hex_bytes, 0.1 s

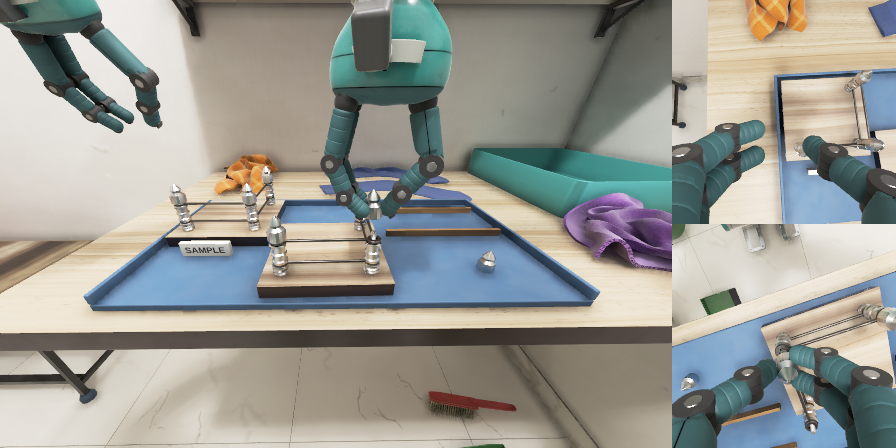R 40 84 212, 0 100 0, -97 0 26, 8, tips 0 -13 145, 12 12 146, -12 13 147. L -264 10 325, 5 89 45, 99 0 -10, 29, tips 0 24 145, 12 -23 147, -12 -23 147. Base. Head -1 28. Camera 202, 0 46 89, 100 0 0

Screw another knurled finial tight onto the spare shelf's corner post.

800800800800800800FFF800800800800800800800800800800800800800800800C46800800800800800800800800800800800800800800
